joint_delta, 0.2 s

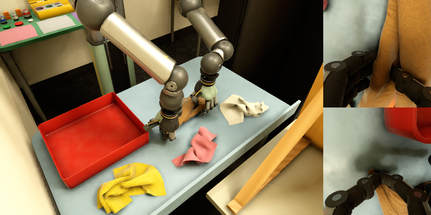R joints 62 3 -107 34 -64 3 -54, 540 -112 18, -16 1 -99, -99 3 16, 0, tips 0 -2 143, 23 77 145, 0 8 146, -23 78 145. L joints 26 3 -19 58 -62 -77 88, 521 101 27, -5 -1 -100, -98 -18 5, 20, tips 0 24 144, 23 -8 148, 0 -13 146, -23 -16 145. Torso joints 915. Base. Camera 974 -440 714, -58 41 -70, 60 80 -2

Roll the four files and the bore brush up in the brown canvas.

R496498496491501501497501t500524484i500501500m500460471r500500500 L498507505503494499497485t500471488i500519491m500515494r500510496 B500500500
